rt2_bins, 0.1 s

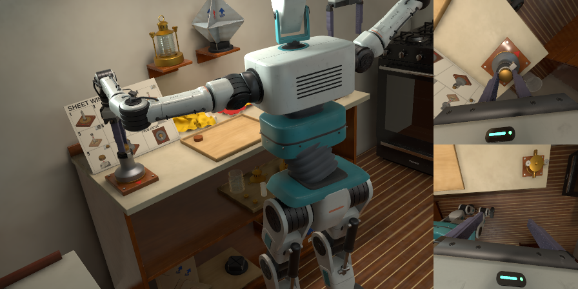R 311 -401 1218, 0 0 -100, 0 -100 0, 128. L 361 573 1001, 0 0 -100, -91 42 0, 38. Base. Camera -1112 751 1648, 84 -31 -44, -40 -90 -13

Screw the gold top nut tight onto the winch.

0 128 128 128 128 128 128 0 128 128 128 128 128 87 199 128 128 128
